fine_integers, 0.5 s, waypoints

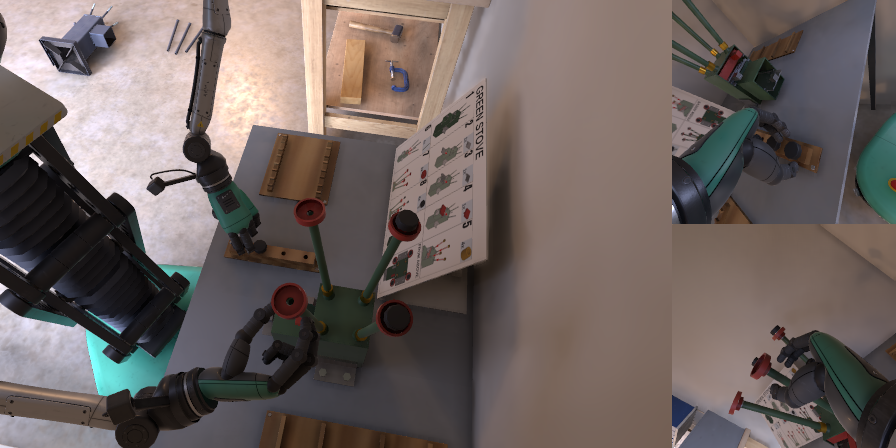R 500 82 342, -6 98 18, 100 5 8, 34, tips 15 22 124, 24 72 125, 6 72 125, -10 40 66, -21 39 59. L 233 221 60, 1 1 -100, -93 37 -1, 40, tips 15 -19 125, 24 -74 125, 6 -74 125, -10 -40 66, -22 -39 59. Base. Camera 633 -28 883, -26 42 -87, 84 55 2
49970,8219,34185,-9975,-11453,-13029,3418,1518,2239,12437,2404,7154,12514,636,7158,12522,-982,4046,6580,-2138,3932,5923,23333,22134,5975,-17582,25873,42,3985,1495,-1942,12451,2372,-7438,12507,634,-7415,12503,-977,-4021,6601,-2176,-3897,5910,0,0,0

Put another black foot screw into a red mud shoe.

49828,10993,34785,-10013,-11471,-13008,3486,1507,2241,12440,2423,7324,12503,640,7215,12451,-985,4052,6567,-2102,3910,5942,23166,22024,4775,-17574,25861,15,3946,1508,-2013,12451,2371,-7440,12505,633,-7366,12500,-979,-4011,6571,-2160,-3891,5911,-19,-41,-13
